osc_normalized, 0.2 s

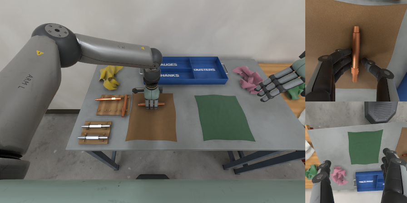R 405 -446 288, 0 0 -100, 0 100 0, 126, tips 0 -75 145, 23 74 147, 0 74 147, -23 74 147. L 549 3 18, 0 0 -100, 100 -2 0, 25, tips 0 22 145, 23 -21 147, 0 -21 146, -23 -21 146. Base. Head 0 54. Camera 128 -3 628, 58 0 -81, 0 -100 0

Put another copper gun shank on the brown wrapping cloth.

[0.000, 0.000, 0.000, 0.000, 0.000, 0.000, -1.00, 0.000, 0.000, 0.000, 0.000, 0.000, 0.000, 0.000, 0.000, 0.000, 0.000, 0.000, 0.000, 0.001, 0.006, 0.063, 0.000, 0.000, 0.000, 0.53, 0.000, 0.015, -0.001, 0.000, -0.012, -0.001, 0.000, -0.013, -0.001, 0.000, -0.011, -0.001, 0.000, 0.000, 0.000, 0.000, 0.000]
